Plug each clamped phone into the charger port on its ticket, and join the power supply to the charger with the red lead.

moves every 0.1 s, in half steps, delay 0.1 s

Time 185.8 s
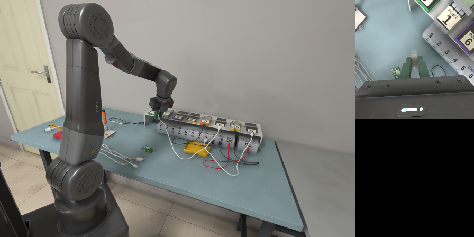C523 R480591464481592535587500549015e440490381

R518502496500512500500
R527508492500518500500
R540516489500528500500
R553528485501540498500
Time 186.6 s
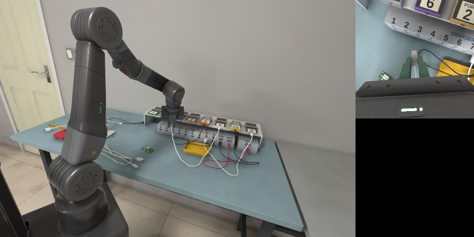C523 R500602459499592540600501501015e445492383

R567552485499546497500
R554550501499536497500
R537546520500522500500
R524536527500510500500
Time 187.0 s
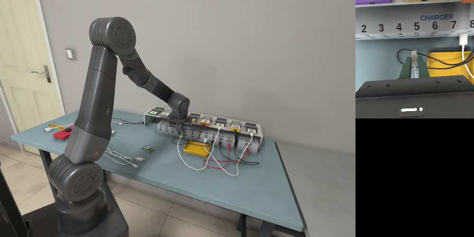C523 R513613458512592538595500470015e453496391

R514524525
R505510516501502498500
hold
hold
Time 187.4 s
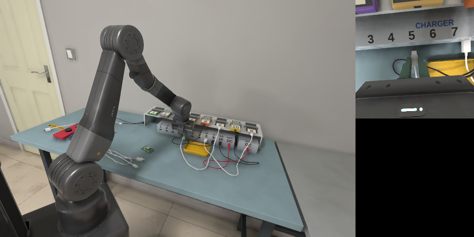C523 R516618462513592537594500467015e457500397

hold
R502500505
R504500514
R505498516
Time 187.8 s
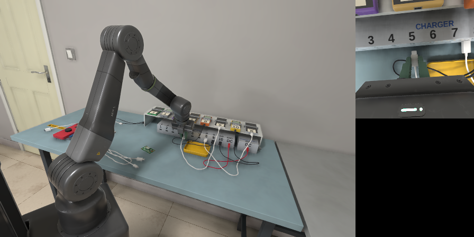C523 R516618463513592537594500467015e457500398

R505498516
R504498514
R502498513
R505500516503500499500
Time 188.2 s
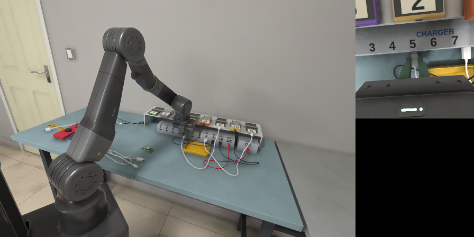C523 R517618466513592537594500467015e458501400

R506500519505500498500
R507500517
R507500517
hold
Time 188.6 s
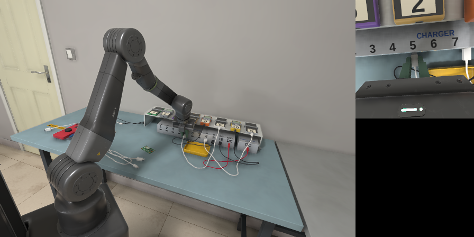C523 R518618467513592537594500467015e458501400

hold
R506500519506500497500
R508500523508500498500
R509500525508500498500
R510500528509500496500
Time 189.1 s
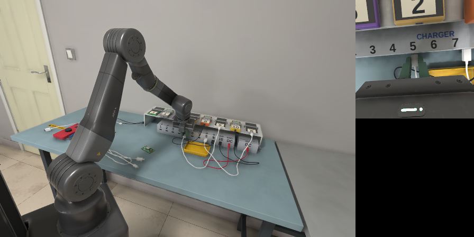C523 R518618467513592538594501467015e459502401

R510500528
hold
hold
hold
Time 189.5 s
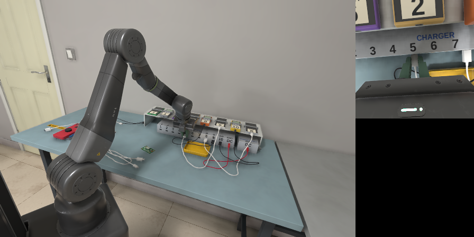C523 R518618468513591538594501467015e459502401

R503498511503500499500
R501498498498498499500
R499498497
R499500497
